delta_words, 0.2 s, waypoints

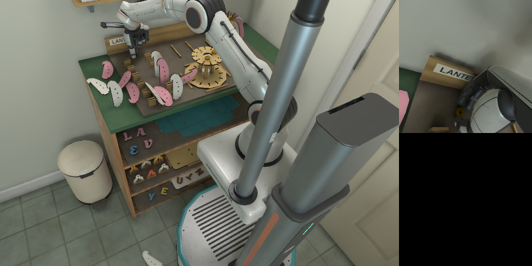R -272 795 1200, 0 100 0, -8 0 100, 26, tips 21 42 176, 34 90 178, 9 90 178, -14 57 94, -30 55 84. Base. Camera 1699, 5 75 65, 100 -7 0

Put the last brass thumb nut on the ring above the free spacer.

R down 10 near 1 tipaway 0 open 1t500499500i500501500m500501500r501500500l500500500 B500500500
